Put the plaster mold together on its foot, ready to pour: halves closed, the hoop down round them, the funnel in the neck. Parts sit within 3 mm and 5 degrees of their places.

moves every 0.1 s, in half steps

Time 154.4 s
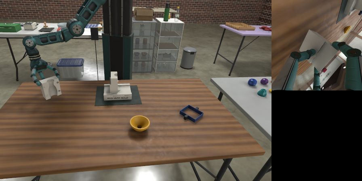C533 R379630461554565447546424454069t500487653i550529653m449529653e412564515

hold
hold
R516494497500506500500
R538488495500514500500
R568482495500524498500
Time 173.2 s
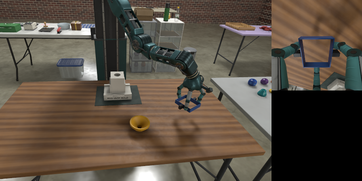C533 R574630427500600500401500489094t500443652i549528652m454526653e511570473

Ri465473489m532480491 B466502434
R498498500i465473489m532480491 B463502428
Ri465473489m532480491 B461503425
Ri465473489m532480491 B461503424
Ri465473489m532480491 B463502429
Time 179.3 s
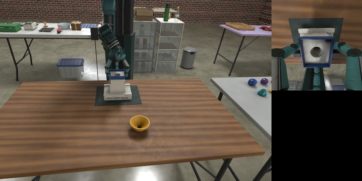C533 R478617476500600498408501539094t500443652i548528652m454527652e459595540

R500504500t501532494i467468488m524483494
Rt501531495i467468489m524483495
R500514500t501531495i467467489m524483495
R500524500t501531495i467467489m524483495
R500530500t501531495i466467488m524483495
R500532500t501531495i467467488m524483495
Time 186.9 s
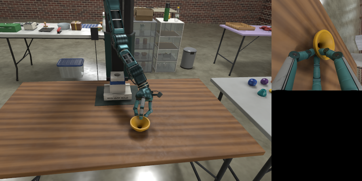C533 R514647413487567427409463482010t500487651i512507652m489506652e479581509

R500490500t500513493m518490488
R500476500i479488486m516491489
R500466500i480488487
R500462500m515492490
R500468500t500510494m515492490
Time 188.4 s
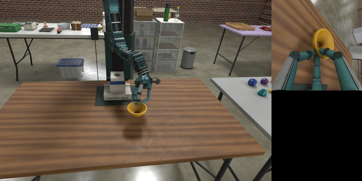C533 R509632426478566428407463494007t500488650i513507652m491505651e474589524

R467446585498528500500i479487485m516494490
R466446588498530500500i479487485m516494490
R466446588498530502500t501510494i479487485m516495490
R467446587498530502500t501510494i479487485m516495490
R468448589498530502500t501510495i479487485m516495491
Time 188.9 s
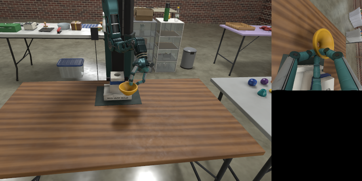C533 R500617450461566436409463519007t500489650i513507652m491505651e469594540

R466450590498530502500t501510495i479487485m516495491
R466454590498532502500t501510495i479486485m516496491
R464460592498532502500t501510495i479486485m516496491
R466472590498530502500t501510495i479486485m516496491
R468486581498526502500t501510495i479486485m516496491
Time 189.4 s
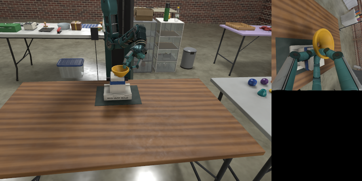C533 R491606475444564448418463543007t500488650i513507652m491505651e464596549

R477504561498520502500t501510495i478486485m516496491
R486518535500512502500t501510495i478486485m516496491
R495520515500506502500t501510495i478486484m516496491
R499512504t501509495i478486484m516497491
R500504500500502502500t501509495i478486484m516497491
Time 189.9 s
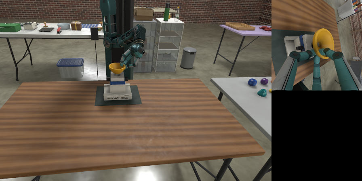C533 R487609484439564453423463552007t500488650i513507652m491505651e460596553

Rt501509495i478486484m515497491
Rt501509495i478486484m515497492
Rt501509495i478486484m515497492
R502504500502498500500t501509495i478486484m515497492
R502506500t501509495i478486484m515498492
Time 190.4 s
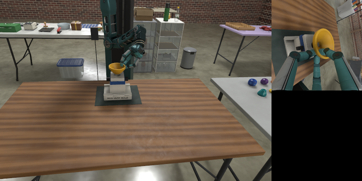C533 R487609484438564454423462551008t500488650i512507652m491505651e460596553

R500508500502500500500t501509495i478486484m515498492
R500508500t502509495i478486484m515498492
R500512500t502509496i478485484m515498493
R500512500t502509496i478485484m515498493
R500512500t502509496i478485484m515498493
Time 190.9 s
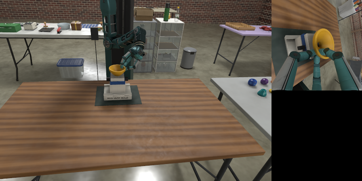C533 R487612484438564455423462551008t500488651i512507652m491505651e460596553

R498510502t502509495i478485483m515498492
R498506502t502509495i478485483m515499492
R500502500t502509495i478485483m515499492
Rt502509496i478485484m515499493
Rt502509495i478485484m515499493
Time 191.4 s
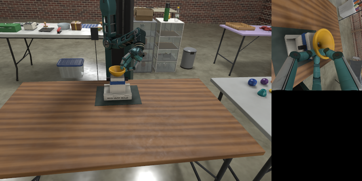C533 R487614484438564455423462551007t500488651i512507652m491505651e459596554

Rt502509495i478485483m514499493
Rt502509495i478485483m514499493
R500500500t501504498i488492493m507500497
R500502500t500500501i500500501m501500500
Rt500499500i501500500m499501500
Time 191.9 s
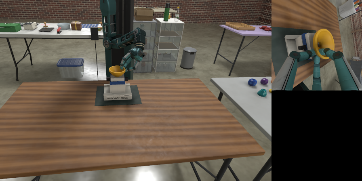C533 R487614484438564455423462551009t500488651i513508652m491505651e459596554

R500500500t500498500i501501500m498501500
Rt500498500i501500499m498501500
Rt500497500i501501499m497502500
Rt500491500i507504499m491505500
Rt500490501i508505500m490506501
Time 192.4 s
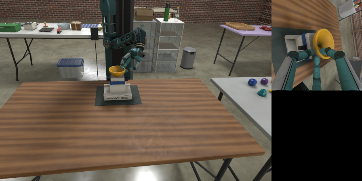C533 R487614484438564455423462551017t500483651i516509652m487508651e459596554

Ri506503500
Rt500496501
R505492505t500495500i503502500m495503500
R517480513t500490500i508505500m491505500
R529466523t500485500i512507500m487508500
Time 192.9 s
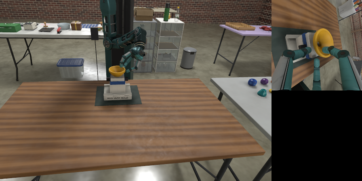C533 R489612485438564455423462551039t500472652i525514652m476514652e460596553

R538456530t500482500i515509500m484509500
R547452534t500482500i516509500m483510500
R554454541t500482500i517510500m483510500
R552460539t500482500i517510500m483510500
R540470531t500482500i517510500m483510500
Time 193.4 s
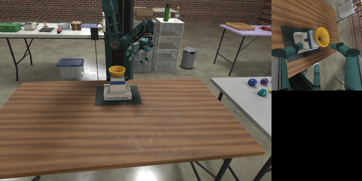C533 R501600495439564454423462551094t500444652i548527653m452528652e472595549

R524482520t500482500i516509500m484509500
R510492508t500481500i516509500m484509500
Rt500484500i515509500m485509500
hold
hold
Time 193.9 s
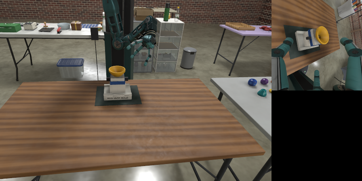C533 R504598497438564455423462551146t500419653i570541653m430541653e476594548

Rt500498500
hold
hold
R500500500
hold
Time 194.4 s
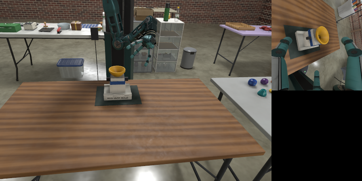C533 R504598497438564455423462551148t500416652i573542653m427542653e476594548

hold
hold
hold
hold
hold
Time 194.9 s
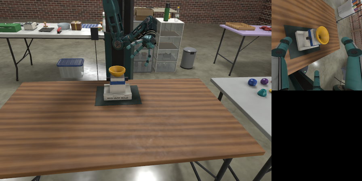C533 R504598497438564455423462551148t500416652i573542653m427542653e476594548

done
